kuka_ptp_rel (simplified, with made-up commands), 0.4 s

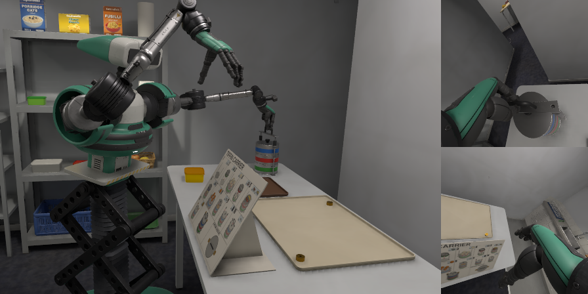R joints 113 33 -52 92 71 -115 49, 495 -136 1275, 0 0 -100, 100 0 0, 96, tips 15 -12 123, 21 106 124, 4 106 125, -13 107 122, -28 104 102. L joints 92 89 -74 52 62 -67 38, 379 824 1000, 1 -1 -100, -32 -95 0, 0, tips 14 -42 124, 24 -50 125, 7 -52 124, -10 -43 56, -22 -42 50. Torso joints 231. Base. Camera 910 -1094 1312, -38 90 -21, 92 40 3

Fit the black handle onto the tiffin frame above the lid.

L: PTP_REL {A1 -0.59, A2 -0.10, A3 -0.35, A4 -0.15, A5 0.41, A6 0.70, A7 0.33}
